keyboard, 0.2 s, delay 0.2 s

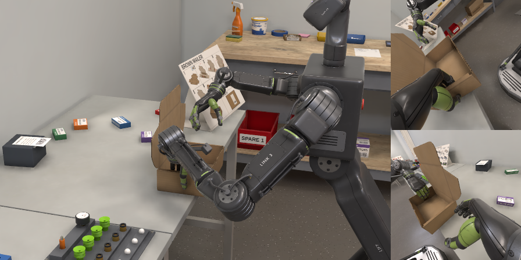R 60 740 1958, 22 68 -70, -97 4 -26, 68, tips 15 5 125, 21 88 125, 4 88 126, -12 89 122, -27 87 110. L -21 819 1618, -1 100 -1, -24 -1 -97, 4, tips 15 -40 122, 20 -59 124, 4 -59 123, -12 -60 121, -28 -60 110. Base. Camera 1704, 0 36 93, 100 -1 0

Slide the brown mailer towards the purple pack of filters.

R> d12 r2 s5 i3 q5 j4 L> x4
